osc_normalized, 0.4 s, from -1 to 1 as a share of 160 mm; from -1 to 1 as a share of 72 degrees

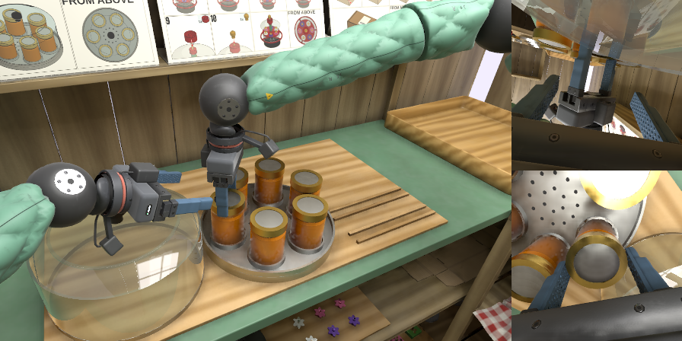R 713 119 133, 0 0 -100, -82 57 0, 71. L 691 202 193, 22 -90 -38, 97 24 0, 92. Base. Camera 191 332 559, 74 -39 -54, -45 -89 3

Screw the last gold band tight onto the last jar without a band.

[0.003, -0.004, -0.005, -0.002, 0.000, -0.696, -0.05, 0.000, 0.000, 0.000, 0.000, 0.000, 0.000, -0.68, 0.000, 0.000, 0.000]
